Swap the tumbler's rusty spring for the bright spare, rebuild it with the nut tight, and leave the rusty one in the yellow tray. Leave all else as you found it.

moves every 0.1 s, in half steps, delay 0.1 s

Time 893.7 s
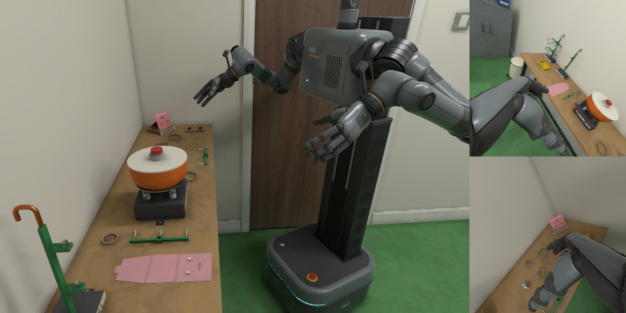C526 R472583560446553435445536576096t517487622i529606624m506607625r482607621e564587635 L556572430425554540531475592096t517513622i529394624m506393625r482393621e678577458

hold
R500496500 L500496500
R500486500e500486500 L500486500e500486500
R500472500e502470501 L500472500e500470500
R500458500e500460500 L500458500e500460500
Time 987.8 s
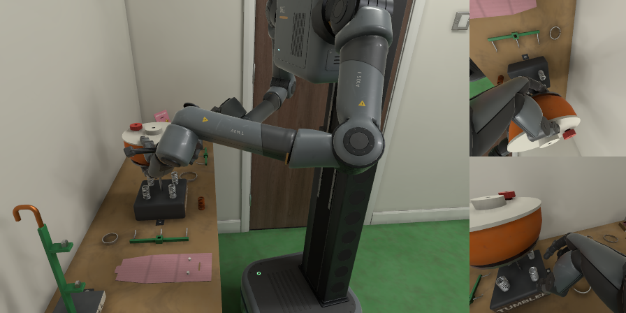C526 R463611471469578445413500549027t517516623i526576625m506544575r487540566e554571557 L444585433444490582502401489069t517485623i528400624m506399624r482398621e563559381

Rt500488502i501514502m500505523 Li499530501m499517500r499508501
Rt500478500i502520501m500529543 Li499530501m499517500r499508501
Rt500476497i502524497m500552542 Li499530501m499517500r499508502
Rt500482497m500555525 Li499530501m499517500r499509502
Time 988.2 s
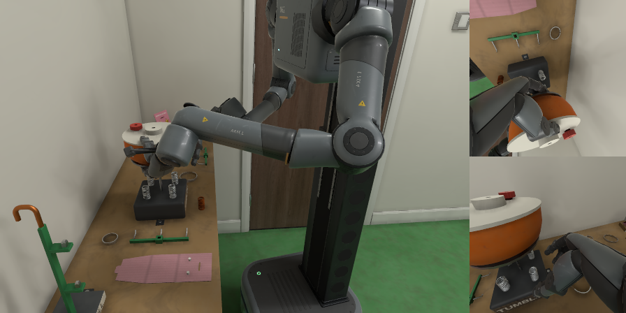C526 R463611471469578445413500549059t517500625i528593626m506558610r487540566e554571557 L444585433444490582502401489069t517485623i528400624m506399624r482398621e563559381

Rm500537507 Li499530501m499517500r499509502
Rm500517500 Li499530501m499518500r499508501
Ri500501500 Li499530501m499518500r499508501
Li499530501m499517500r499508501
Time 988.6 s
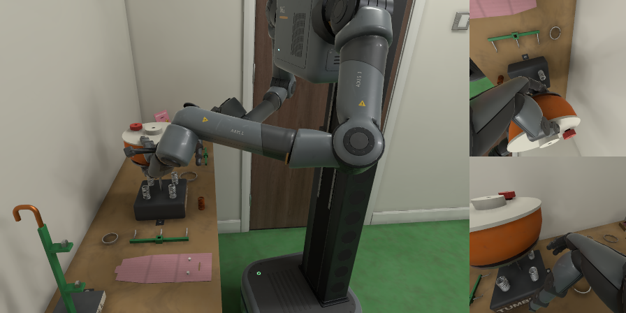C526 R463611471469578445413500549096t517487622i529606623m506606625r487540566e554571557 L444585433444490582502401489069t517485623i528400624m506399624r482398621e563559381

Rt500505501i500497501m500499499 Li499530501m499517500r499508501
R506494510t500513502i499488502m500493500 Li499530501m499517500r499508501
R513486522t500518501i498484501m500488500 Li499530501m499518500r499509502
R521468537504494501500t500514500i499487500m500487500 Lt506458486i499530501m499518500r499509502
R527450546507484504500t500512500i499490500m500488500e512470565 Li499530501m499517500r499509502
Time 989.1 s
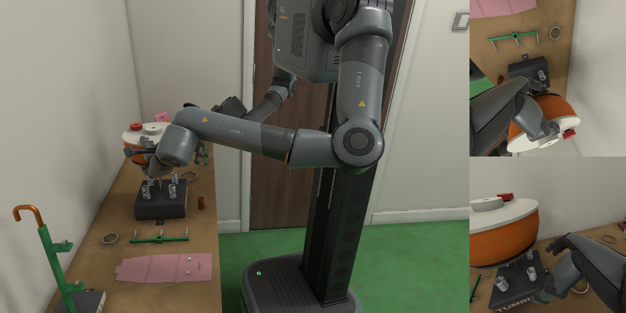C526 R464610474469578445413500549082t517499624i528595625m506600625r487540566e555570559 L444585433444490582502401489069t517485623i528400624m506399624r482398621e563559381

R525432546513470505500i499490500m500488500e492458587 L502508501i499530501m499517500r499508501
R520422536519456507500t500507500i500495500m500488500e465448594 L499522502i499530501m499517500r499508501
R509418521522444510500t500504500i500496500m500495500e437440593 L499536502i499530501m499517500r499508501
R498424506524440510500t500499500i500499500e412434583 L500540500i499530501m499518500r499508501
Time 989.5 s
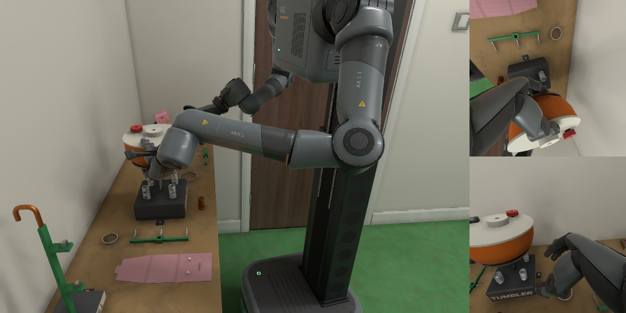C526 R470596483478582447405493529056t517511623i527582625m506584625r487540566e554562576 L444588433444490582502401489069t517485623i528400624m506399624r482398621e562560382

R484438492524438510500t500503500i500497500m500499500e391432563 L502536501i499530501m499517500r499508501
R473454478524438510500t500501500i500498500m500497500e375432542 L502526501i499530501m499517500r499509502
R458474464526438511500t500504500m500498500 L502522501i499530501m499517500r499509502
R442490452526438511500t499500500m500499500 L502520501i499530501m499518500r499509502
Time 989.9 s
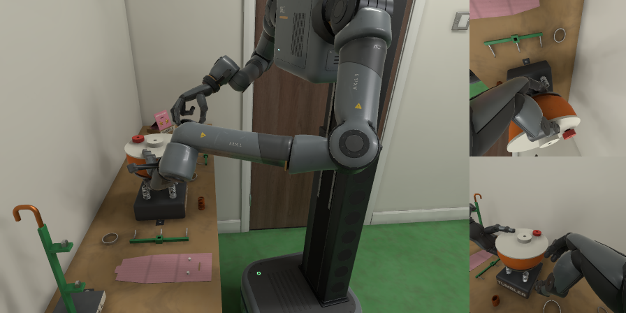C526 R467583482494590456403484482051t517513623i527580625m506582625r487540566e531548590 L444596433444490582502401489069t517485623i528400624m506399624r482398621e562562384

R432498445526438511500t500499500 L500520500i499530501m499518500r499508501
R428502442524438510500t500499500 L500520500i499530501m499517500r499508501
R428502442524438510500 L501518502i499530501m499517500r499508501
R428502442524438512500 L502520501i499530501m499517500r499508501
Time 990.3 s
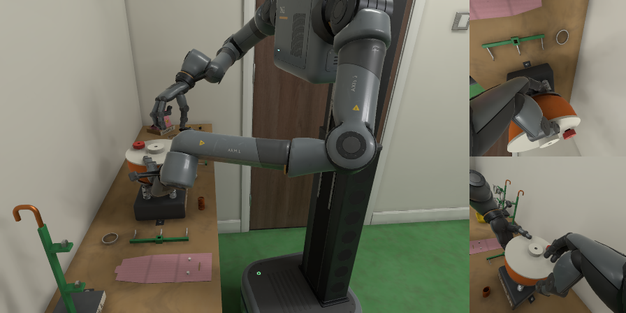C526 R454582471503597474423486437050t517513623i527580625m506581625r487540566e502536584 L443601433444490582502401489069t517485623i528400624m506399624r482398621e562563385

R430502443524440512500 L502518501i499530501m499518500r499509502
R435502442524444510500 L502518501i499530501m499518500r499509502
R450500454518454509500 L502512501i499530501m499518500r499509502
R467500469513468505500 Li499530501m499517500r499508501
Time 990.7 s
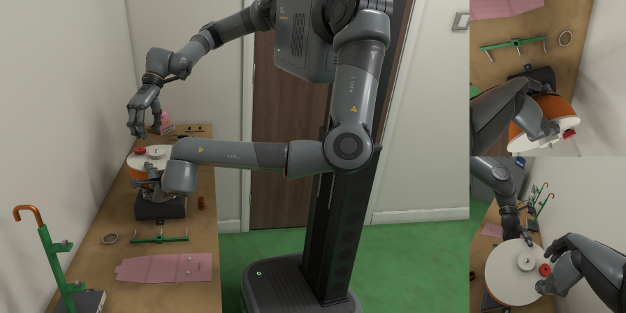C526 R438582460502600494459495409050t517513623i527580625m506581625r487540566e481524567 L444605433444490582502401490069t517485623i528400624m506399624r482398621e561564387

R484500483507482504500 Li499530501m499517500r498507501
Li499530501m499517500r498507501
L501498502i499530501m499517500r499508501
Li499530501m499517500r499508501
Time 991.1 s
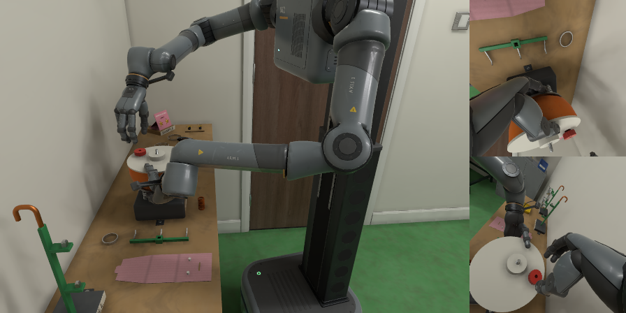C526 R433582455500600500474500403050t517513623i527580625m506581625r487540566e476521559 L444606432444490582502401489069t517485623i528401624m506399624r482398621e561564387

Li499530501m499517500r499508501
Li499530501m499517500r499508501
Li499530501m499517500r499508501
Li499530501m499517500r499508501
Li499530501m499517500r499508501
Li499530501m499517500r499508501
Li499530501m499517500r499508501
Li499530501m499517500r499508501
Li499530501m499517500r499508501
Li499530501m499517500r499509502
Li499530501m499517500r499509502
Li499530501m499517500r499508502
Li499530501m499517500r498508501
Li499530501m499517500r498507501
Li499530501m499517500r498508501
Li499530501m499517500r498508501
Li499530501m499517500r498508501
Li499530501m499517500r498508501
Li499530501m499517500r498508501
Li499530501m499517500r498508501
Li499530501m499517500r498508501
Li499530501m499517500r498508501
Li499530501m499517500r498508502
Rt500502500i500498500m500498500 Lt505463489i499525502m499514500r499507501
R499506502i500499500m500499500 Lt502484498i500510502m499506501r499503501
R499516502500504500500t500506500i500497500m500497500r500500499 L500500500t500501500i500499500m500499500r500499500
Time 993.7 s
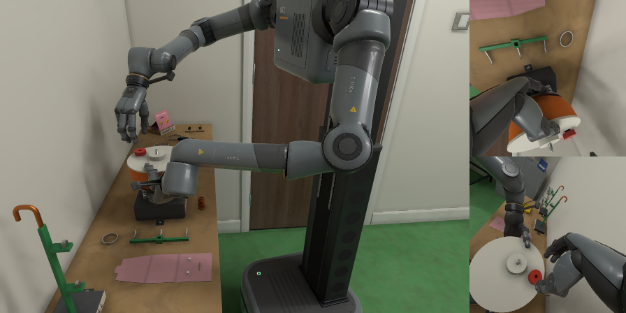C526 R433582455500600500474500404049t517514623i526579625m506580625r487540566e476521559 L444606433444490582502401489069t517486623i528401624m506399624r482398621e561564387

R499526502500506500500t500500501i500499500m500499500r500500501 Lt500501500i500499500
R499532502500506500500t500504500i500497500m500498500r500499500 Lt500501500i500499500m500498500r500498500
R499530502500506500500t500499500i500499500r500500501 L502502501t500501499i500498500m500498500r500498500
R501526502 Lt500503500i500497500m500496500r500496500
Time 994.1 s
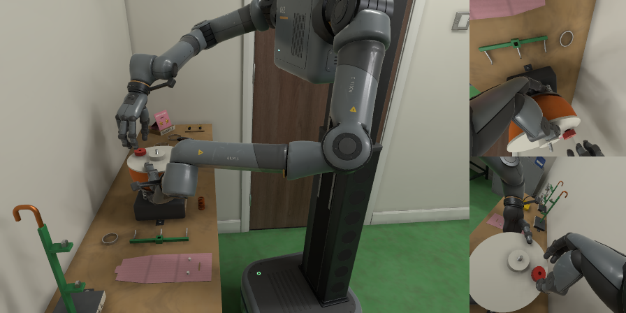C526 R433588456500600500470500405043t517517624i526577625m506578625r487540566e477524559 L444606433444489582502401489075t516489623i529398624m506397624r482396621e561564387

R499522502i500501500 Lt501512499i501495499m500496500
R499522502 L500502500t501521499i500497499
R500520500 L500504500t501521498i500499500m500499500
R501516498 Lt500513499
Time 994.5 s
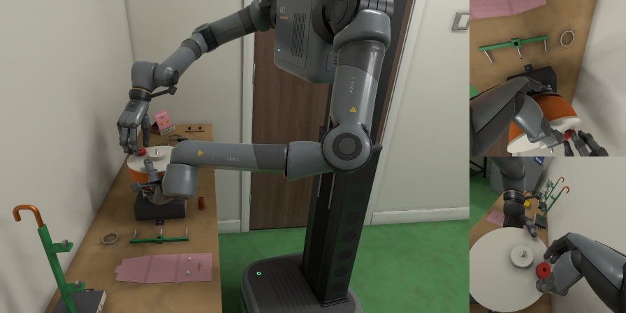C526 R433593456500600500469500405044t517516624i526577625m506577625r487540567e478526558 L444606433444489582502401488095t517505623i529393623m506393624r482392621e561564388

R500510500 Li500501500r500501500
hold
R500500500500502500500
R500498500 Li500497499
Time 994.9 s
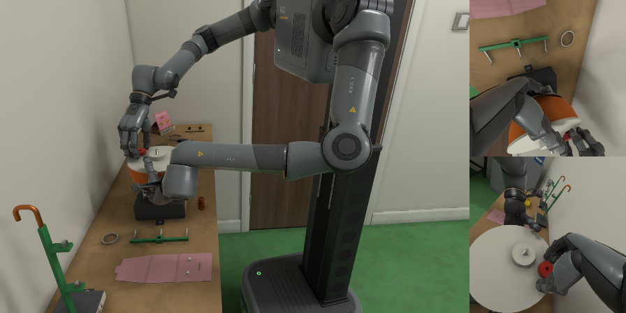C526 R433595456500600500469500405045t517516624i526577625m506577625r487540567e478528558 L444607433444489582502401488096t517513622i529396624m506393624r482393621e561564388

hold
Li500496499
Li500499499
hold
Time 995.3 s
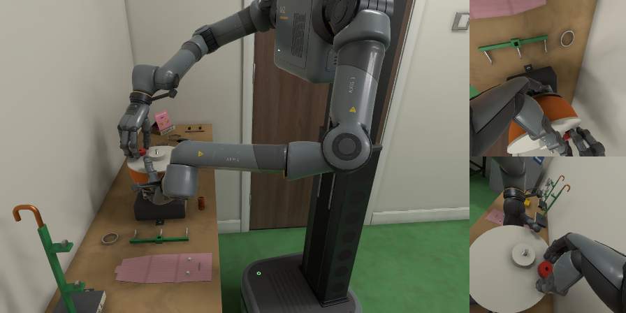C526 R433595456500600500468500405045t517516624i526577625m506577625r487540567e478528558 L444607433444489582502401488096t517513622i529394623m506393624r482393621e561564388

hold
hold
Rt500505500i500495500m500496500
Rm500495500 Li500500501
Rt500505500i499494500m500495500
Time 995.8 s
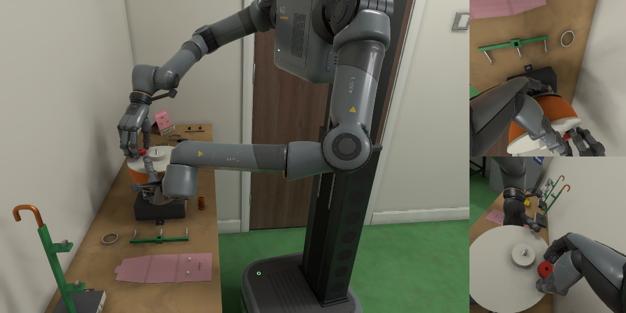C526 R433595456500600500468500405043t517517624i526576625m506576625r487540567e478528558 L444607433444489582502401488096t517513622i529394623m506393624r482393621e561564388

Rt500505500i499494500m500495500
Rt500504500i499494500m500495500
Rt500504500i499494500m500495500
Rt500499500i500499500m500495500
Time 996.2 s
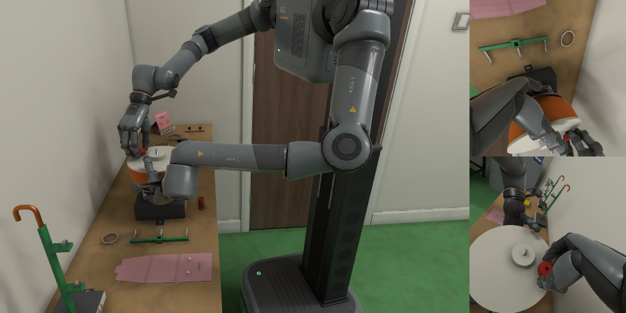C526 R433595456500600500468500405030t517523624i525569625m506570625r487540567e478528558 L444607433444489582502401488096t517513622i529394623m506393624r482393621e561564388

Rm500495500
Rt501508498i500495499m500498499r500500499
Rt501517496i499491498m500496498r500500497
L503500495
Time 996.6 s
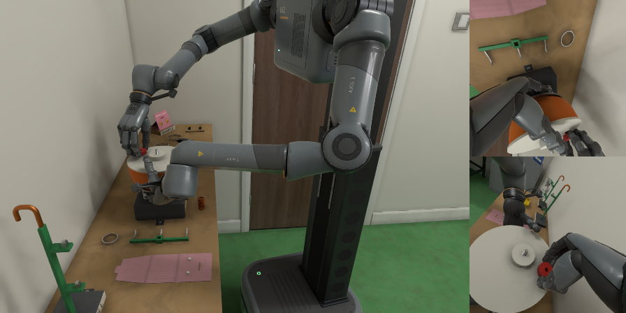C526 R433595456500600500468500405028t517522624i525567625m506566625r487540567e478528558 L444607433444489582502401488096t517513622i529394623m506393624r482393621e561564388

Rt501516497i499491498m500494498r500500497 L513502481
Rr500500497 L524504465
Rr500500497 L533504453498502499500
R500500500r500500497 L537504444
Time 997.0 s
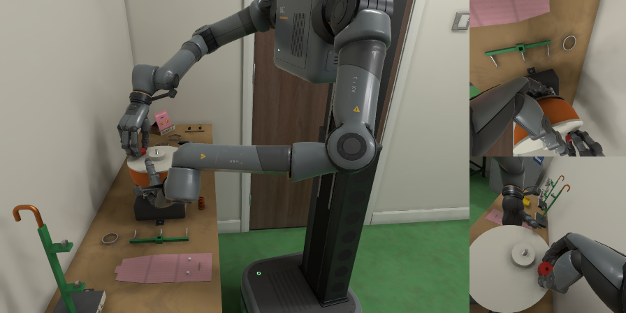C526 R433595456500600500468500405026t516524624i525566625m506567625r487540563e478528558 L446607429444490582502401489096t517513622i529394623m506393624r482393621e563563386

L540502440e536484474
Rt502515496i499491497r500500497 L541496438e538482475
L544490433e541480476
R500492500 L544486435500500500500
